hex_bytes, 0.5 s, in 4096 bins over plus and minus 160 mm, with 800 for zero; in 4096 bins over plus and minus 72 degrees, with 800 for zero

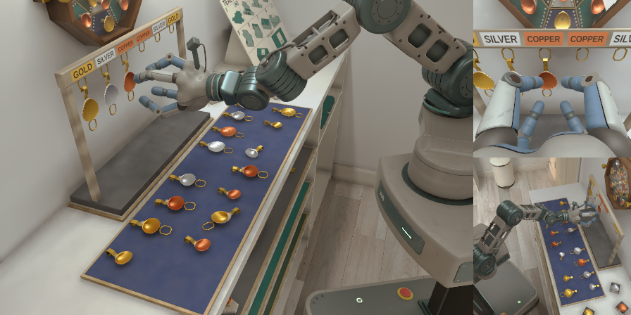R -210 404 885, -93 11 36, 33 70 63, 53, tips 0 -36 158, 36 0 158, 0 36 157, -36 0 158. Base. Camera 631, -1 57 82, 100 2 0

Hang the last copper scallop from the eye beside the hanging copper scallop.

89BD3659E54355480FAB9800800800800800800800800800800800800800800800
